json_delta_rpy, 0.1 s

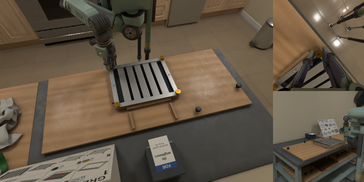R 440 -178 948, 0 1 -100, -76 65 0, 23. Base. Camera 1026 -164 1556, -54 12 -84, 24 97 -1

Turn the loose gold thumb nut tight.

{"arm": {"rotation": {"roll": 0.1, "pitch": -0.1, "yaw": 11.0}, "grip": 0.32}}
